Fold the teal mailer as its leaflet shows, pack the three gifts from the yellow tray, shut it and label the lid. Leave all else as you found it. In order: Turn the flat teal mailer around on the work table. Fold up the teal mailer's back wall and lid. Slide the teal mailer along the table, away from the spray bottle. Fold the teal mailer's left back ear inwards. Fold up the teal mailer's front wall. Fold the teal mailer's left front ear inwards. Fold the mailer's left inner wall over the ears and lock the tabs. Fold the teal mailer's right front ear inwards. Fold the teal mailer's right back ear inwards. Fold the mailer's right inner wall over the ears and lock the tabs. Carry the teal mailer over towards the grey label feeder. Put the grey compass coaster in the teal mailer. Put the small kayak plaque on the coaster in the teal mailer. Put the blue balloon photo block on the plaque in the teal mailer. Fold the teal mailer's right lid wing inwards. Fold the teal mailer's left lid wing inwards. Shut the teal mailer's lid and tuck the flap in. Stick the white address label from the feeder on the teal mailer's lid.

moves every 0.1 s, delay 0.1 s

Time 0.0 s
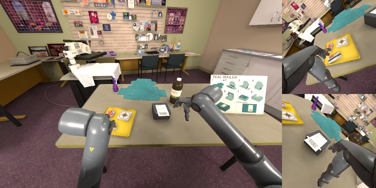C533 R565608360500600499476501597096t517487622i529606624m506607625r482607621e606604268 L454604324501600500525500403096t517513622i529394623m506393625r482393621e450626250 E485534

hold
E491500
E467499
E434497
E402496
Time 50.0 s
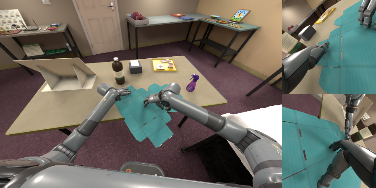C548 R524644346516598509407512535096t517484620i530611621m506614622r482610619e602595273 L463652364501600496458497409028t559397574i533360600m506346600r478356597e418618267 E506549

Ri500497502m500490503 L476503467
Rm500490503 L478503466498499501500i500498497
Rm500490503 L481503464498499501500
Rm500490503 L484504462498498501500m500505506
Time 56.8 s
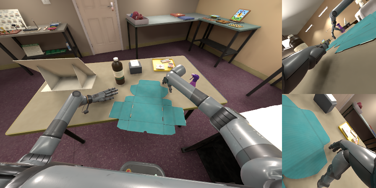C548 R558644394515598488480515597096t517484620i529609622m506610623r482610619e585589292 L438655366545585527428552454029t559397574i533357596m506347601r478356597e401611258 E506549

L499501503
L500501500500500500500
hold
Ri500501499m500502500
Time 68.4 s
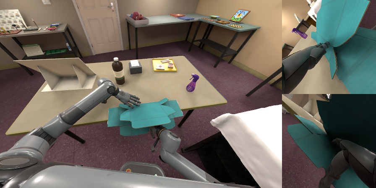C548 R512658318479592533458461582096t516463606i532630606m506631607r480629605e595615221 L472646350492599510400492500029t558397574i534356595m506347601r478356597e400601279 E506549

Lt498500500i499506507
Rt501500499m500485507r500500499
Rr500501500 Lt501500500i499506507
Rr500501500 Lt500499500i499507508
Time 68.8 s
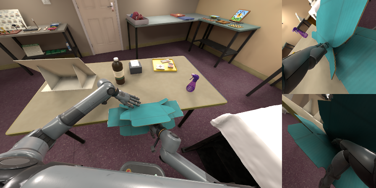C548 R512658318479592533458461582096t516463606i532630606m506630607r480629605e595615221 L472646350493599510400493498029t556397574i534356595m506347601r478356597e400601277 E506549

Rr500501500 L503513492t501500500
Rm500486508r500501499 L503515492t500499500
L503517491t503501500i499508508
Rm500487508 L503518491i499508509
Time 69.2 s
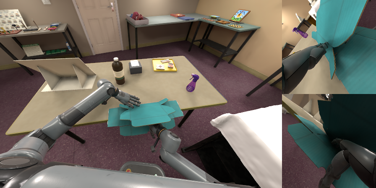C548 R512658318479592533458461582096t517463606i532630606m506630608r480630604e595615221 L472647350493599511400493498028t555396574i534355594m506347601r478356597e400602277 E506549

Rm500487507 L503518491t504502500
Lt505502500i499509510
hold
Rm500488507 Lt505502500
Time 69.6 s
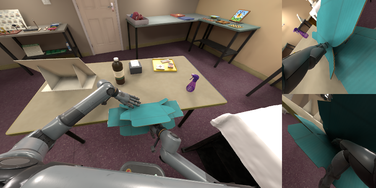C548 R512658318479592533458461582096t517463606i532630607m506630608r479631604e595615221 L472647350495599510400495498028t555396574i534356594m506347601r478356597e400602277 E506549

Rt501500500m500488506 Li499510510
hold
Lt506502500i499511511
Rm500488506
Li498512512
Rm500489506 Lt505502500
Lt506502500
Lt507503500i498513513
hold
Rt499500500m500489505 Lt508503500
Rm500490505 Lt506502500i498514514
hold
Lt508503499
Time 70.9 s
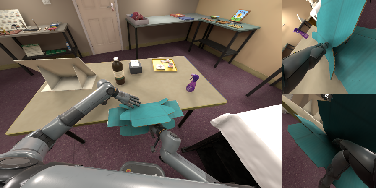C548 R512658318479592533458461582096t517463606i532630607m506631608r479631604e595615221 L472647350495599510400495499028t555396574i533356595m506347601r478356597e400602277 E506549

Lt509504499
Lt510504499i498515514
Lt507502500i498515515
Ri500499500 Lt509503500i498516515
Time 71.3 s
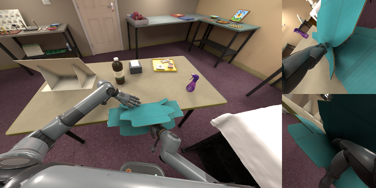C548 R512658318479592533458461582096t517463606i532630606m506631607r479631604e595615221 L472647350495599510400495499029t556397574i533356595m506347601r478356597e400602277 E506549

Rm500490505
hold
Lt509504499i498516515
Rm500491506
Lt508503499i498517515
Lt508503499
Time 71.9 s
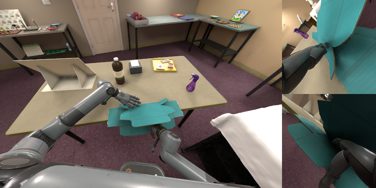C548 R512658318479592533458461582096t517463606i532630606m506631607r479631604e595615221 L472647350495599510400496499029t556397574i533356595m506347601r478356597e400602277 E506549

Rt501500499 Lt508502500i498517515
Lt505501500i498517515
Lt503501500
Lt502501500
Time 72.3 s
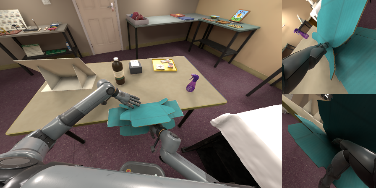C548 R512658318479592533458461582096t517463606i532630606m506631607r479631604e595615221 L473647350496599510400496499028t557397574i533357596m506347601r478356597e400602277 E506549

Lt501501500
Lt501500500
Lt500499500
hold
Rt499500500 Lt498499500
Lt500501500
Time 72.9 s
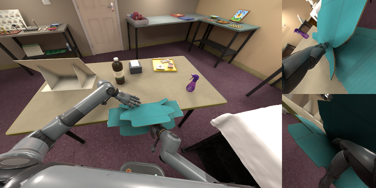C548 R512658318479592533458461582096t517463606i532630606m506631607r479631604e595615221 L473647350496599510400496499027t556396574i533357596m506347601r478356597e400602277 E506549

L501518492i498516515
Lt502501500
Rm500490505
Ri500499501 Lt503501500
Lt502500500
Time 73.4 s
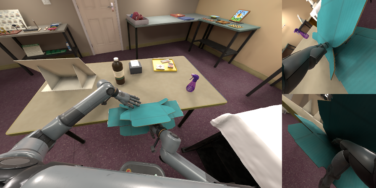C548 R512658318479592533458461582096t517463606i532630606m506631607r479631604e595615221 L473647350496599511400496499028t556396574i533357597m506347601r478356597e400602277 E506549

Li498516514
hold
Lt503501500
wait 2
Lt503502500
Lt504502500
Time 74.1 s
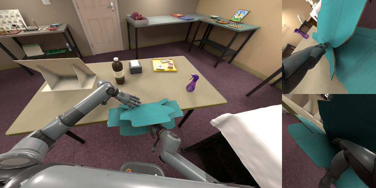C548 R512658318479592533458461582096t517463606i532630606m506631607r479631604e595615221 L473647350496599510400496499027t556396574i533358597m506347601r478356597e400602277 E506549

hold
Lt502501501
Ri500499501m500491506
hold
Lt504501500i498515513
hold
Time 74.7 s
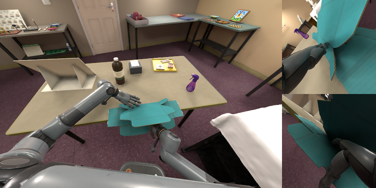C548 R512658318479592533458461582096t517463606i532630606m506631607r479631604e595615221 L473646350496599510400496499028t557397575i533358597m506347601r478356597e400602277 E506549

R502508502495500498500m500490506 L501514491500506511500t505502500i498514513
R503505501492500497500 L501504491500505511500
R504504500489500495500 L500498494499505507500t503501500
R504503500488500495500 L498497501497506499500
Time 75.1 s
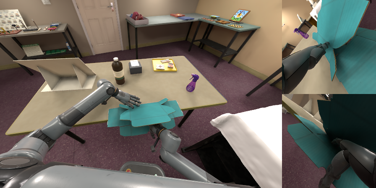C548 R512658318480593531457464583096t517463606i532630606m506631607r479631604e596614222 L473645349494599509400494498028t560398574i533360600m506347601r478356597e400602277 E506549

R504503499488500495500e513491527 L496499507495504492500i499508507
R504503499489499495500 L496501512494501488500t497499500i499504503
R505503499489499495500m500488506 L496500514494498487500i500501500
R505502498488499495500i500498501m500487506 L495497514494495487500i501491492
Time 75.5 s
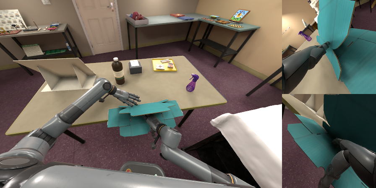C548 R513655317484597520455475586096t518463606i532630606m506633607r479631604e601611231 L472644351507600502400507499023t560398574i532370609m506347601r478356597e401602278 E506549

R505502497488500494500t499500499 L492495515495491487500i501489489
R505503496488500495500t500500499 L489496515498487489500t500500499i501490490
R505504496490500496500t501500500m500485506 L483499515500485492500i501494494
Rt500499499i500499500m500484507 L475503518501485495500
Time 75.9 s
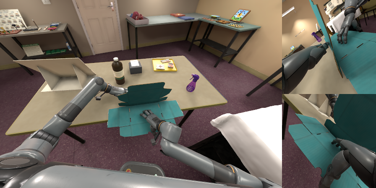C548 R514653315488599509453486587096t517464607i532629607m506634606r479631604e604609238 L470642357526596497405526485027t557397574i533360599m506347601r478356597e402604276 E506549

R503504497494500497500t500499499 L468504513501487497500t501500500
R502498498493501497500m500484507 L462501500500491500500
R502493498493501497500i500501500m500484508 L458498491499492502500
R502490498494500497500m500486506 L458497489499492503500
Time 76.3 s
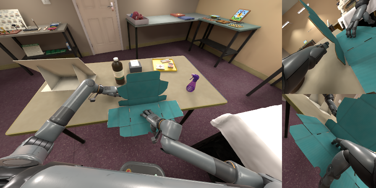C548 R514651315491599505452492587096t517464607i532628607m506630607r479631603e604608240 L456643361531595503411530467028t558397574i533357596m506347601r478356597e398604269 E506549

R501487499495500498500m500492504 L458498489499493503500
R500485501495500498500m500498501 L458498489499493503500
R500488501m500510497 L468498492499494503500
R500494500m500512495 L486499497
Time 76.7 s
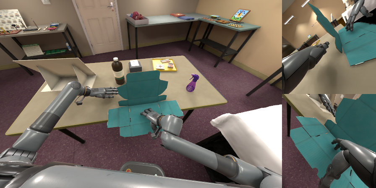C548 R515646314493600498452499588096t517464607i532630607m506618613r479631604e605606245 L437641357526596506414526456028t558397574i533357596m506347601r478356597e391601259 E506549

Rm500511495
hold
L500501500
hold
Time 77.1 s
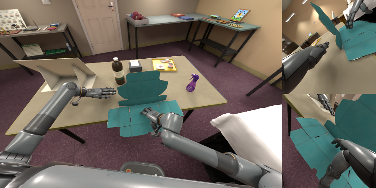C548 R515644314494600497452500588096t517464607i532630607m506630608r479631604e605606246 L433641356524597506415524454028t558397574i533357597m506347601r478356597e390600258 E506549

hold
L500499499
hold
hold
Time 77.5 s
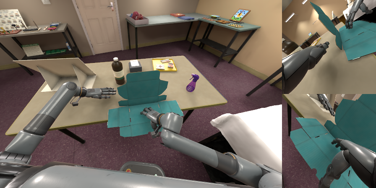C548 R515644314494600497452500588096t517464607i532630607m506631608r479631604e605606246 L433641356524597506415524454028t558397574i533357597m506347601r478356597e390600258 E506549

hold
R509501507500493500500 L500501500
R517500515501485501500
R521499518501482502500
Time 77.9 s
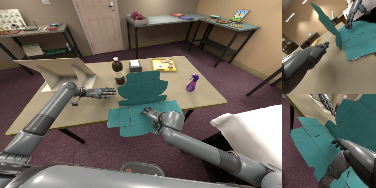C548 R517644316494600496445500584096t517464607i532630607m506631608r479631604e607604247 L433641356524597506415524454028t558397574i533357597m506347601r478356597e390600258 E506549

R521499518501481502500
R520500518501482502500
R520500518501483501500
R521499518501482501500
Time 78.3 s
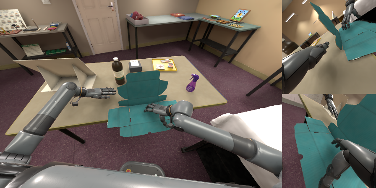C548 R526644324493600496424497565096t517464607i532630607m506631608r479631604e616591252 L433641356524597506415524454028t558397574i533357597m506347601r478356597e390600258 E506549

R521499518501482502500
R520500518501482502500
R520500518501482502500
R520499518501482501500
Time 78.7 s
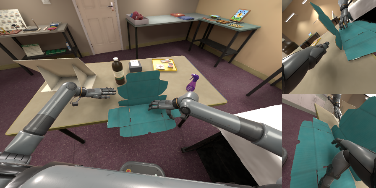C548 R535644332491600496409494542096t517464607i532630607m506631608r479631604e619579259 L433641356524597506415524454028t558397574i533357597m506347601r478356597e390600258 E506549

R520499517501482501500
R519499517502482502500
R519499518502481502500
R520499519501481501500
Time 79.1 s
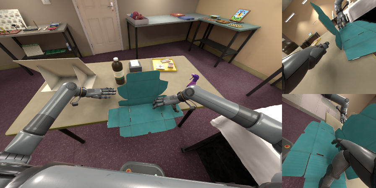C548 R544643340490599496402490515096t517464607i532630607m506631608r479631604e617578266 L433641356524597506415524454028t558397574i533357597m506347601r478356597e390600257 E506549

R520500518501482500500
R519503518501482501500
R518507516501483501500
R511513510501490500500
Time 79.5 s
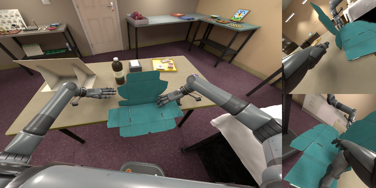C548 R553644348488599495402488487096t517464607i532630607m506631608r479631604e610580275 L433641356524597506415524454028t558397574i533357597m506347601r478356597e390600258 E506549

R501517504501496500500 L498500500
R486513498 L488499497
R472505495e496502503 L478499496
R464504494 L473501496
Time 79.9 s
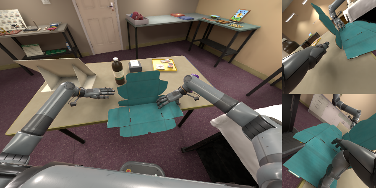C548 R551649350490599495403489480096t518463606i532630607m506631608r479631604e605583280 L429641355524597506415524454028t558397574i533357597m506347601r478356597e389599257 E506549

R462504494 L472501496
R462503494 L473501496
R463503493499500502500 L473501496499499500500
R463503494 L472500496
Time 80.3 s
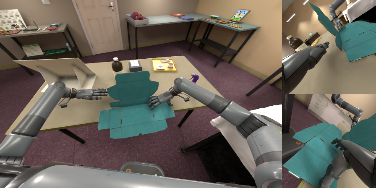C548 R536649348491599495403490480096t518463606i532630607m506631608r479631604e603584282 L417641353525597506415524454028t558397574i533357597m506347601r478356597e387598255 E506549

R462503494t499501501 L472500496
R462503493e488505507 L473500495500500500500
R466500494t498501501 L475500496
R480488496 L485500498
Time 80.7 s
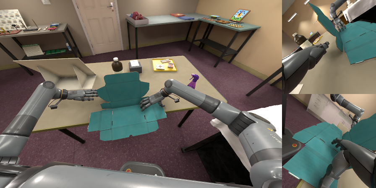C548 R521649346491599495402490480096t517463606i532630607m506631608r479631604e598586285 L405641351525597506415524453028t558397574i533357597m506347601r478356597e386596254 E506549

R496476499 L495500500
R503480500t500500499
R502492499
Rt501499500
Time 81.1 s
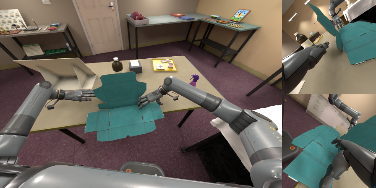C548 R518642345489599495403488480096t516464606i532630607m506631608r479631604e598584286 L403641351525597506415524453028t558397574i533357597m506347601r478356597e385595254 E506549

hold
hold
Rt500499499
hold
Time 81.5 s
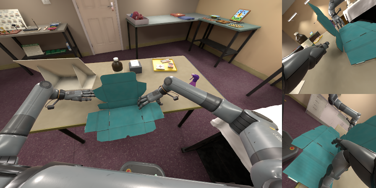C548 R518642345489599495403488480096t517465608i532630607m506631608r479631604e598584286 L403641351524597506415524453028t558397574i533357597m506347601r478356597e386595254 E506549

L501499500
Rt500499499
hold
L500500500
hold
B498500505
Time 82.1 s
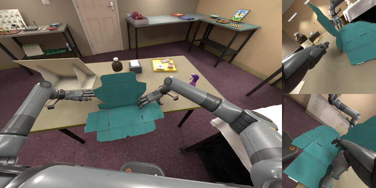C548 R518642345489599495403488480096t517463606i532630607m506631608r479631604e598584286 L403641351524597506415524453028t558397574i533357597m506347601r478356597e385595254 E506549

B491500519
B483499537
R498498498 L498499497 B477499553
L497499497 B474499558
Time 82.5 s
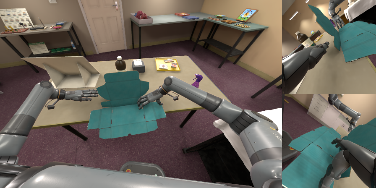C548 R518642344488599494403487480096t517463606i532630607m506631608r479631604e597584285 L403641350524597505415524453028t558397574i533357597m506347601r478356597e385595253 E506549

B475499553
L501500500500499500500 B481499542
B489500524
L502500502
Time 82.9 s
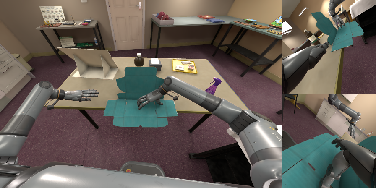C548 R518641345489599495403488480096t517463606i532630607m506631608r479631604e598584287 L403641351525597506415524453028t558397574i533357597m506347601r478356597e386595255 E506549

R502502502 L503501503
R502501501
L500500500500501500500
L499499499
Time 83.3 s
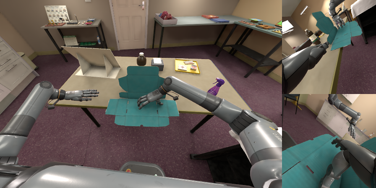C548 R518642345489599495403488480096t517463606i532630607m506631608r479631604e598584285 L403641351524597506415524452028t558397574i533357597m506347601r478356597e385595254 E506549

hold
hold
hold
hold
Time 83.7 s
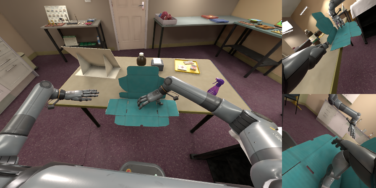C548 R518642345489599495403488480096t517463606i532630607m506631608r479631604e598584286 L403641351525597506415524453028t558397574i533357597m506347601r478356597e386595254 E506549

R505503505500507497500 L518501511500501502500
R510506510501514494500 L536503523501501503500
R512509512501516493500 L543503528501501504500
R512511512500516493500 L543503527501501504500
